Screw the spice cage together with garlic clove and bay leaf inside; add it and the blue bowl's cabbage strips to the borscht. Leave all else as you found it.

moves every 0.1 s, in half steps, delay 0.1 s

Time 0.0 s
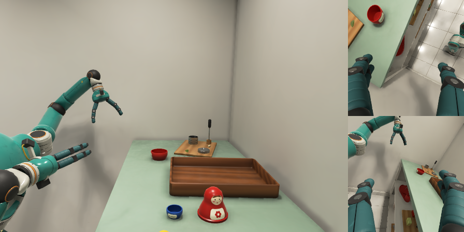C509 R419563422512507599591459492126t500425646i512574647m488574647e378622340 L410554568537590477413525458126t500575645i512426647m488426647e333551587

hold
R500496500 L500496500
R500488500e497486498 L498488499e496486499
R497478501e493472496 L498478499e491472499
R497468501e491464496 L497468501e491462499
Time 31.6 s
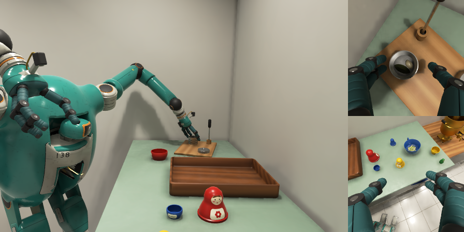C509 R439527373568571479470501405079t500451645i512547647m488547647e341517351 L530589601547584527549500413081t500552646i512453647m488454647e445494600

L498518500t500495500i500501500m500500499
L500510500t500499500i500504500m500504500
L500504500t500500499i500501500m500502500
L500502500t500497499
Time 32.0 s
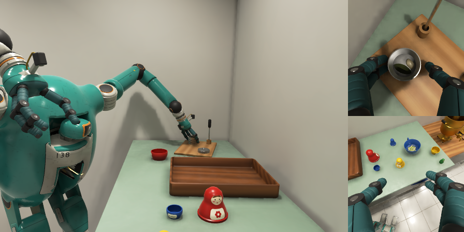C509 R439527373568571479470501405079t500451645i512547647m488547647e341517351 L530591601547584527550500413074t500548646i512457647m488456647e447495600

Lt500498500i500502500m500502500
Lt500493500i500506500m500506500
Lt500496500i500504500m500504500
Lt500488500i500511500m500511500
Lt500489500i500505500m500505500
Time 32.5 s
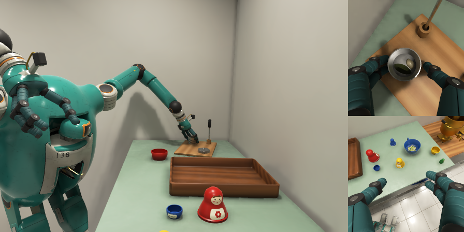C509 R439527373568571479470501405079t500451645i512547647m488547647e341517351 L530592601547584527549500413064t500542645i512461647m488461647e447495600

Lt500494500i500501500m500505500
Lt500499500i500501500m500501500
Lt500495499i500506499m500506499
Lt500488497i500511498m500510498
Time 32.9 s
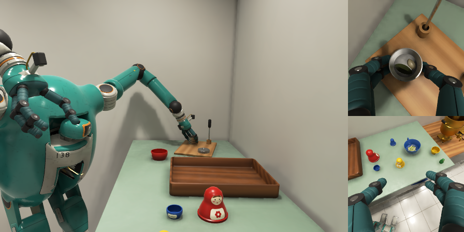C509 R439527373568571479470501405079t500451645i512547647m488547647e341517351 L530591601547584527549500413053t500536646i512465647m488466647e447495600

Lt500484496i500513497m500513497
Li500512498
Lt500484497i500512498m500513498
hold
hold
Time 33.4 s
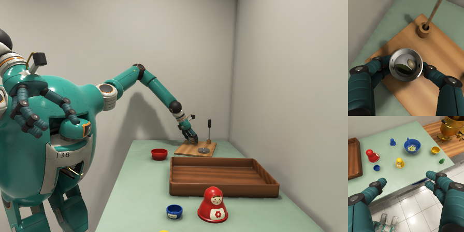C509 R439527373568571479470501405079t500451645i512547647m488547647e341517351 L530592601547584527549500413050t500534645i512466646m488467646e447495600

L500494500
L500486500
L500472498
L502458492
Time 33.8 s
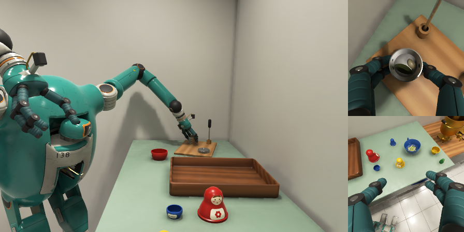C509 R440527373568571479470501405079t500451645i512547647m488547647e341517351 L530590601547584527549500413050t500534645i512466646m488467647e446494600

L505446474500506500500
L512440455500512500500e480496505
L518444427498516500500
L521454403498520500500
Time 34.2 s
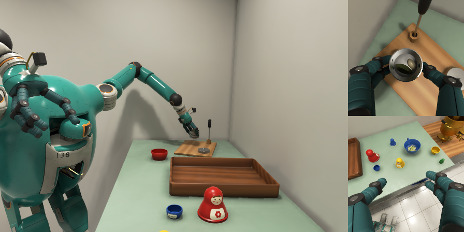C509 R439527373568571479470501405079t500451645i512547647m488547647e341517351 L531578594549584524544500410050t500534645i512466646m488467647e442493601

L522470387500526500500
L520480377500530500500
L512490372500530500500
L506496370500528498500
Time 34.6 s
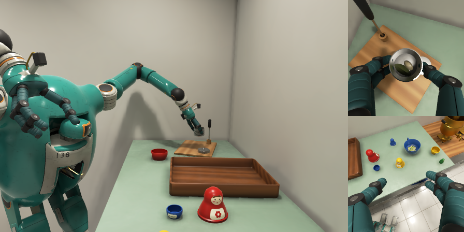C509 R439527373568571479470501405079t500451645i512547647m488547647e341517351 L535572572552584515528500404050t500534645i512466646m488467647e447494599

L498498370500530498500
L492500369500532500500
L486500373498530500500
L478500371498530500500
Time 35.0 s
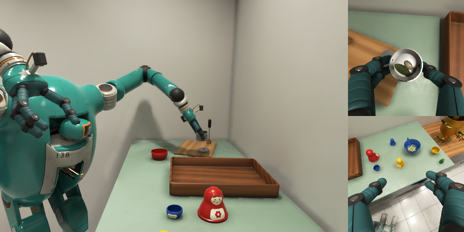C509 R439527373568571479470500405079t500451645i512547647m488547647e341517351 L535571543555584504506500400050t500534645i512466646m488467647e459498595

L472498372500532500500
L466498374500532500500
L460500378500532500500e561522449
L456500380500532500500
